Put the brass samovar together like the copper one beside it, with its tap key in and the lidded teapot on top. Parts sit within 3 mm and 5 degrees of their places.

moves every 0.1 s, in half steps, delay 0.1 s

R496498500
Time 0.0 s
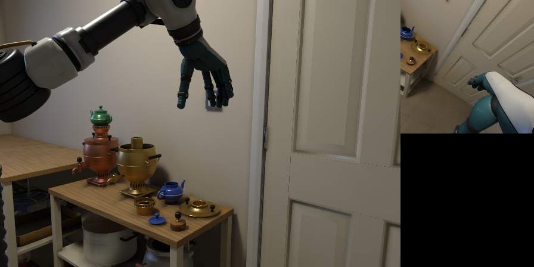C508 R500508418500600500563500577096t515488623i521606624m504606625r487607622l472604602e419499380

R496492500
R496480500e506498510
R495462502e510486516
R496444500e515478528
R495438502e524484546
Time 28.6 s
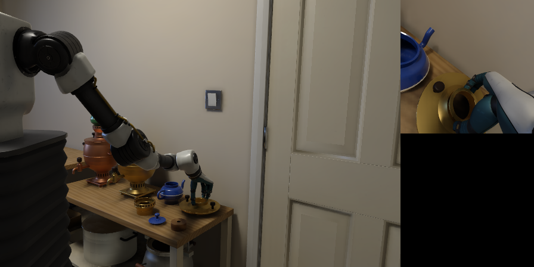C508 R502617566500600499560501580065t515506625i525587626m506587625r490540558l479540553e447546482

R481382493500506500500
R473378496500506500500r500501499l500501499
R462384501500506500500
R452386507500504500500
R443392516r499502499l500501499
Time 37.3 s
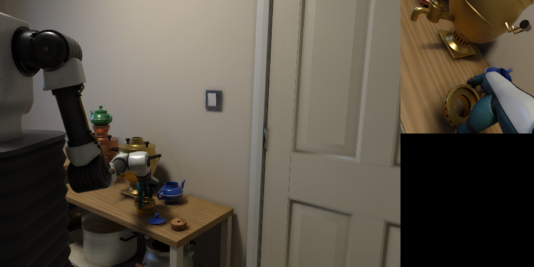C508 R444618558500600500512500599096t515488623i524605625m507606625r490540566l479539559e424560456

Rt500513501i500488500m500489500
Rt500503501i500500501m499500500
Rt500513504i499495502m500495500r500500498l500501498
Rt501524504i499488502m500489500r500500497l501500497
Rt501527502i499485501m500486499r500500497l501500497
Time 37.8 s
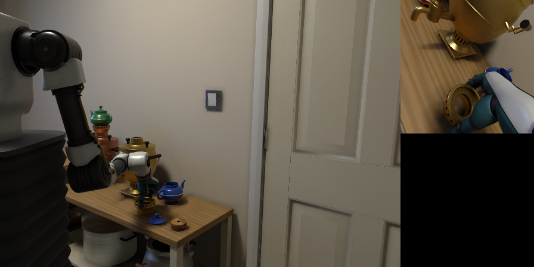C508 R444618558500600500512500599084t514497625i524597626m506597625r490540565l479539558e424560456

Ri499484501r500500497l501501497
Rt501525501m500486499r500500497l501500498
Rr500500497l500500498
Rr500500497l500500498
R497494501
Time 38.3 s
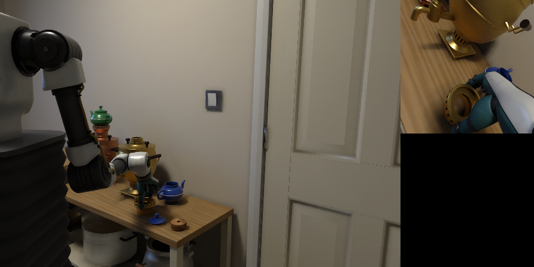C508 R444618557500600500512500599081t515499626i524595626m506595625r491540560l479539554e424560456

R499486502500502500500m500487500r500501497l500501498
R499468502500504500500
R501444503500508500500
R504416504500514500500r499501499l500501499
R509398509500522500500
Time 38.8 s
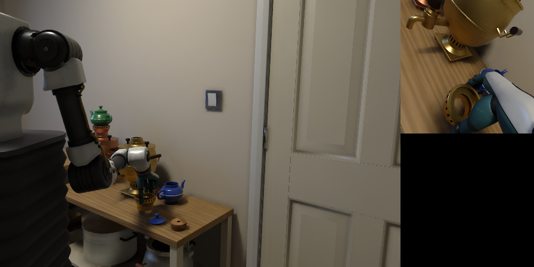C508 R445612558500600500516500599081t515499626i524595626m506595626r491541557l479540552e425560456

R513386515500526500500
R512384521500526500500r500502499
R508384529500524500500
R503384535500524500500
R496388540500522500500
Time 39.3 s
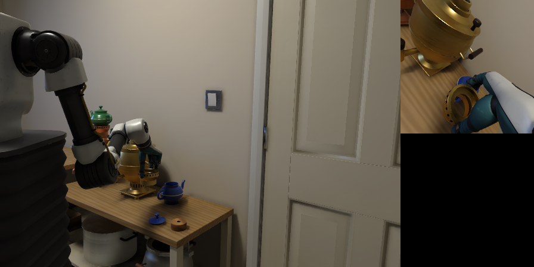C508 R448585562500600500536500593081t515499626i524595626m506595626r490543556l478541551e427559462

R489390544501520498500
R483394552501518498500
R478398558500518500500
R472406564500516500500
R465412570500514500500
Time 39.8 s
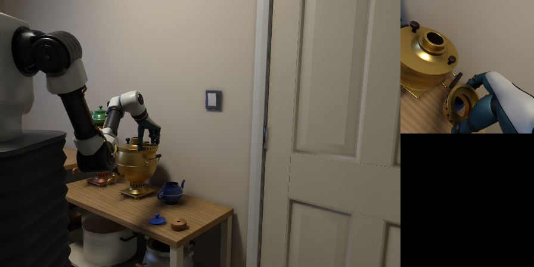C508 R445560575500600501551499586081t515499626i524595626m506595626r490543556l478541551e420554484

R459424578500512500500
R454434584501510498500
R451450590501508498500
R448464595501506498500
R451484594500504500500
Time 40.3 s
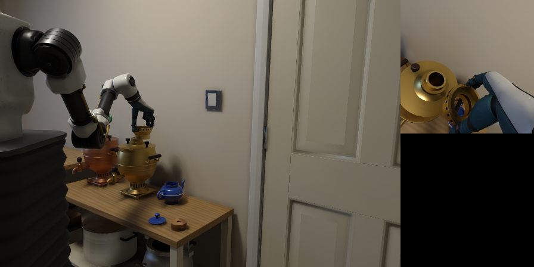C508 R434544595501600500559499581081t515499626i524595626m506595626r490543556l478541551e406541508

R454500589502504501500
R463510569
R473512549
R486506524
Rt502524501i498485501
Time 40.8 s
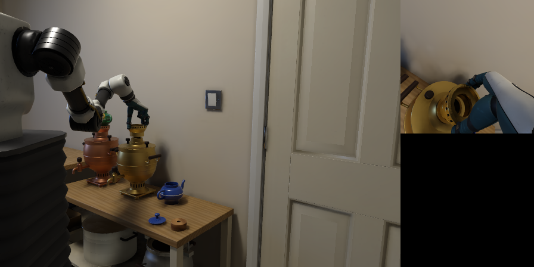C508 R426546614500600500560500580081t515499626i524595626m506595626r490543556l478541551e400528520

hold
hold
hold
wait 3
R500500496t500524501m501487499
R502504496
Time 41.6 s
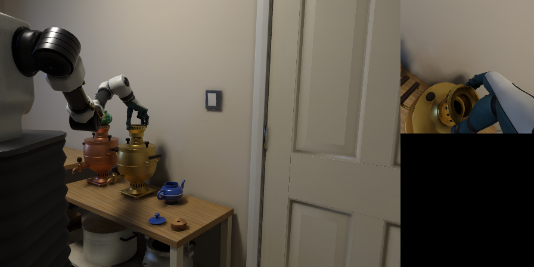C508 R425546614500600501560499580081t516499626i523595626m506595626r490543556l478541551e399527520

R502510496
R499514497
R497518496
R496518498
R496514498
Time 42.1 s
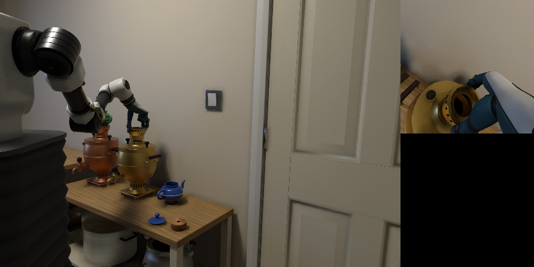C508 R426550614500600501560499580081t515499626i523595626m506595626r490543556l478541551e400529519

R496508498
hold
R499498497
R499498497t499524501m501488500
hold
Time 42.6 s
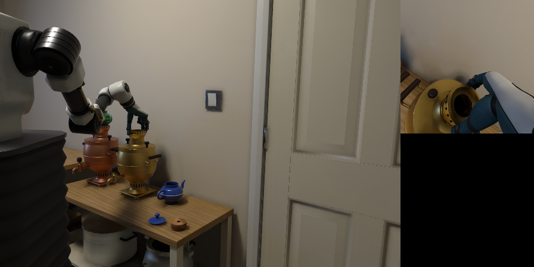C508 R426552614500600501560499580081t515498626i523594626m506595626r490543556l478541551e400530518

hold
Rt500512502i499493501m500494500
Rt501500500i499500500m499500500
R498496499t501498500i500502500m500502500
R499492497t501497500i500502501m500504500
R497480496t500495499i500505500m500511500r500499502l500499501
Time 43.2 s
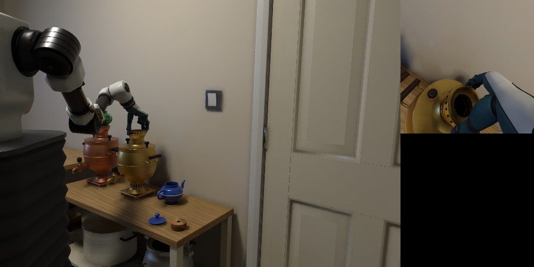C508 R426552614500600501560499580085t515495625i524596626m506596626r490543556l478541551e400529518

R503470495t500494498i500507498r500497503l501497503
R525472477501502498500i500506498m500505499r500498506l500498505
R555486456500504500500r500499504
R579510439500506500500i500505499l500500502
R589526437r500500502l501500502
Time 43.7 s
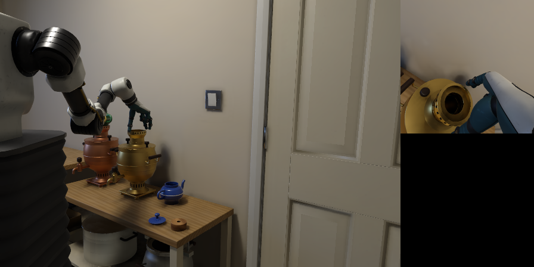C508 R431548610501600501561499579096t515489623i524602626m506606625r490540561l478539556e403531517

R588546439498502499500
R583556445r500500502l501500502
R576572451r500500502l500500502
R568580458r500500502
R562590466500498500500r500500502
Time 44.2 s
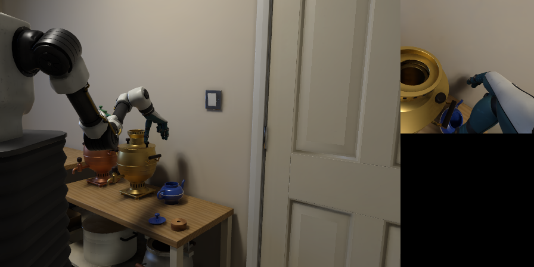C508 R452560596501600501563499578096t515488623i524606624m506606625r490540564l479539558e418542505

R554598471
R547604477500498500500
R541604480500498500500
R535592484500496500500
R529572486
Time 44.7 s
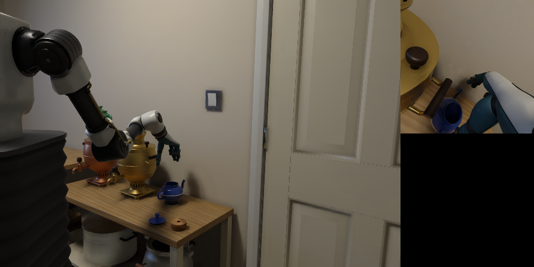C508 R466585590500600500561500579096t515488623i524606624m506606625r490540566l478539559e428548494

R516540490
R505514494
hold
hold
hold
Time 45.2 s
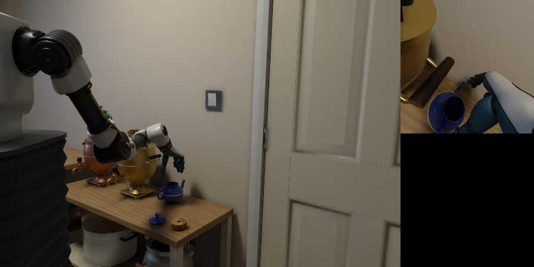C508 R470596588500600500560500580096t515488623i524606624m506606625r490540566l478539559e430548492

hold
hold
R498494499
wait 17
R498516499t500510501i500492501m500493500
R498536499i500491501m500487500
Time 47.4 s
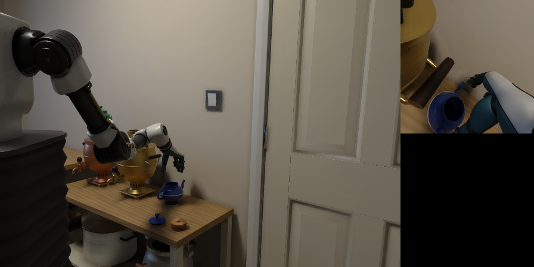C508 R470595588500600500560500580096t515489623i524605624m506606625r490540566l478539559e430548492

R496550498t500508501i500493501
R496548498t500505500i500494500
R496538498t500508501i500496501
R496526498t500502500i500498500
R498510499
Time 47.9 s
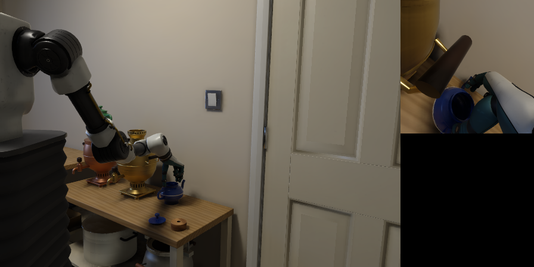C508 R470607588500600500560500580075t515503625i523593626m506593625r490540566l478539559e428548493

hold
hold
R499496497
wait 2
Rt500506500i500495500m500494500
R498498499t500513500i500488500m500488500
Rt500512500i500489500m500488500
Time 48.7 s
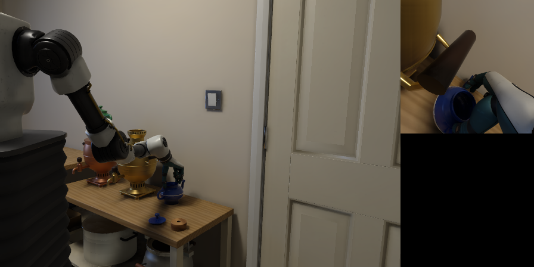C508 R470608588500600500560500580070t515505624i523590626m506589625r490540566l478539559e428548494

Rt500511500i500489500m500489500
Rt500504500i500501500m500499500
Rt501513499i500498500m500496499r500500497l501501498
R497498496t502522497i499494499m500493498
Ri499492499m500491498r500500497l501500497
Rt501523497i499488499m500487498r500500497l500500498
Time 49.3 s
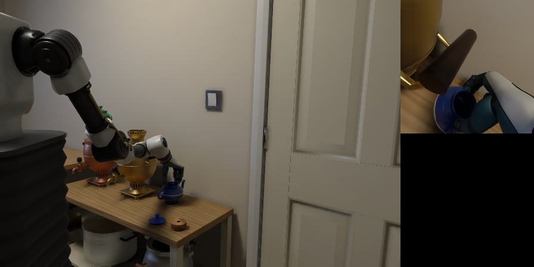C508 R470608588500600500560500580057t515511624i524584625m506584625r490540563l479540557e428548494

R498496499498500499500t501522497r500500497l500500498
Rr500500497l500501498
R498492499r500500497l501501498
R499486497500498500500
R501466494500492500500r500501497l500501498
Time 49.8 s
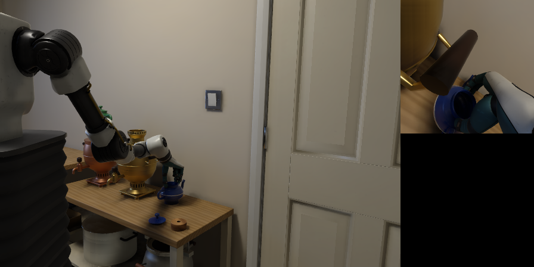C508 R470608588500600499560500580056t515511624i524583625m506583625r490540559l479540554e428548494

R504442491500484500500
R507418486501474498500
R507402481501464498500r499501499l500501499
R505398480500460500500
R503396486500458500500
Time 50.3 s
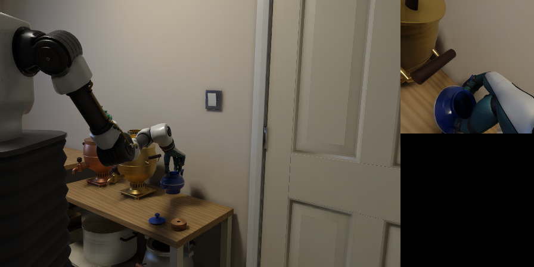C508 R471592585502600500544500590056t515511624i524583625m507583625r490542556l478542551e434549488

R497400492500458500500
R493398496500458500500
R488398501500460500500
R486398506500460500500
R479400512500460500500
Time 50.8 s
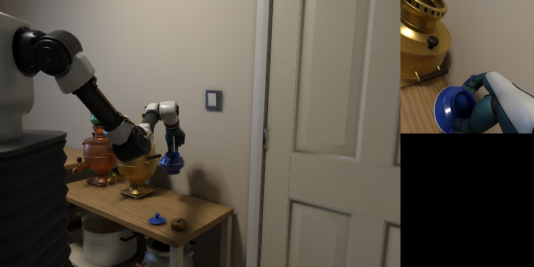C508 R470569584502600500510500599056t515511624i524583625m507583625r490542556l478542551e447544486

R474402516500458500500
R471402519500458500500
R469406522500460500500
R463406529500460500500
R457410532500460500500
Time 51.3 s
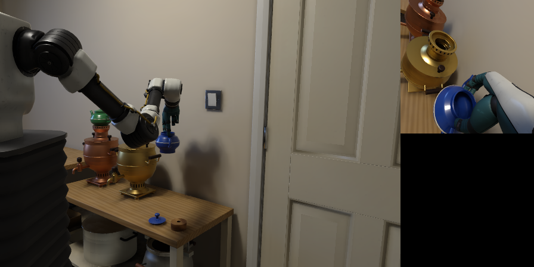C508 R464547589503600501476500597056t515511624i524583625m507583625r490542556l478542551e451535496

R448414537500458500500
R445418539500460500500
R437424542500460500500
R429430548500460500500
R419446551500460500500
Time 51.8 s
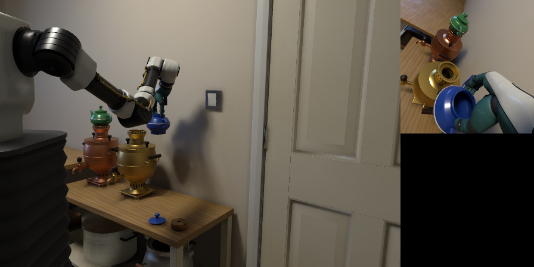C508 R452528599502600501444500583056t515511624i524583625m507583625r490542556l478542551e443521514

R408458555502460501500
R404484550502466501500
R406502545502472501500
R425518530500482500500
R446518518503488499500
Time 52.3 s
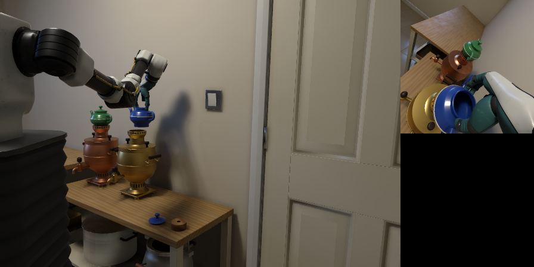C508 R430524612501600502423500563056t515511624i524583625m507583625r490542556l478542551e428507528

R472514506
hold
R499496497500500500500
hold
R497494496
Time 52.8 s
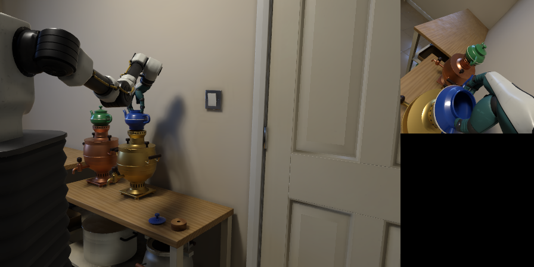C508 R426527614502600503420500560056t515511624i524583625m507583625r490542556l478542551e423506530

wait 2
R499498497500502500500
R502502496
R502506496500502500500
R499510497
R497512496
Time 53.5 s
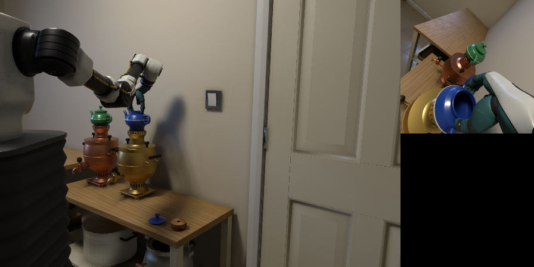C508 R426528614502600502421500561056t515511624i524583625m507583625r490542556l478542551e423507529

R495512497
R495508497
R495504497
R497502496
hold
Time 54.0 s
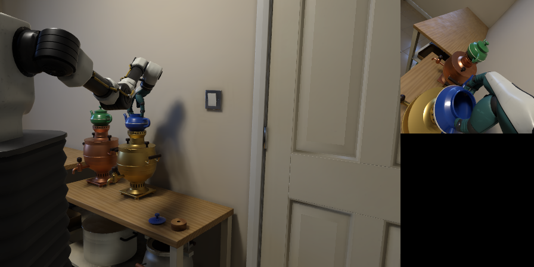C508 R426532614501600502421500561056t515511624i524583625m507583625r490542556l478542551e423509529

hold
Rt500512499i499494500m500494499
Rt500499500i500499500m500499500
R497494496t500498500i500502500m500502500
R497490496t500496500i500504500m500504500
R497480496t500490500i500511500m500511500r500499502l500499501
R501468494500502500500t500489500i500511500m500511500l501498505
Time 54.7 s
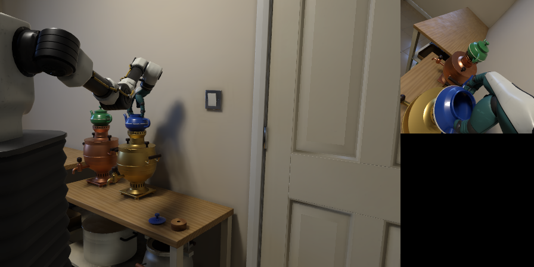C508 R426532614501600502421500561062t515508624i524585626m507585625r490542556l478542551e423509529

R516456477500508500500t500493500i500507500m500507500r500499506l500499503
R534452454500512500500i500502500r500499504l501498503
R553462428498516499500l501498503
R563478413497516501500r500500502
R567498406499518502500r500500502l500500502
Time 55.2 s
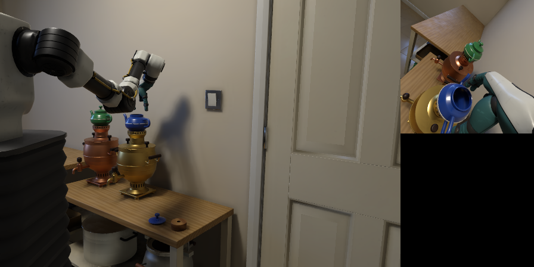C508 R432523607502600502425500567082t515498624i524596626m507596626r490540562l479539556e429513526

R565514405499518502500r500500502
R558532406497518501500r500500502l500500502
R552546410497518501500r500500502
R544560412497516501500
R539570417499516502500
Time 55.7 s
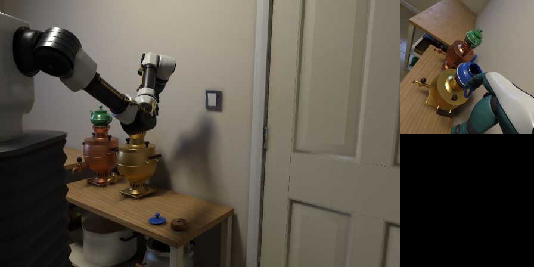C508 R447528584501600502437500577082t515498624i524596626m507596626r490540565l479539559e450527505

R532578422499514502500
R527584428499514502500
R521588435500512500500
R518592437500512500500
R513596442499510502500
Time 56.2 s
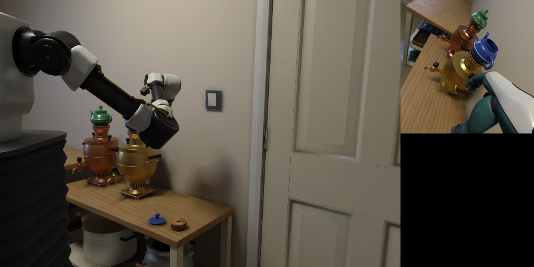C508 R456548566501600501447500585082t515498624i524596626m507596626r490540566l479539560e470529472

R511598445499510502500
R510602449500510500500
R507602450500510500500
R504604451500508500500
R503604453500508500500
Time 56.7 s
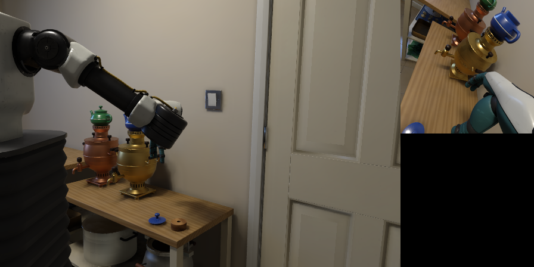C508 R459573552500600501454500589082t515498624i524596626m507596626r490540566l479539560e475525452

R503604454500506500500
R501606453498506499500
R501604453498506499500
R500602455500506500500
R503588459
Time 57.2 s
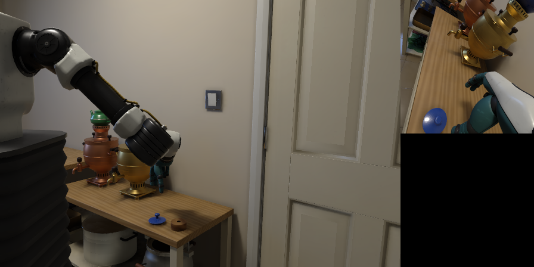C508 R460599541500600500459500591082t515498624i524596626m507596626r490540566l479539560e466535441

R502572465
R501540480
hold
R497498501
hold
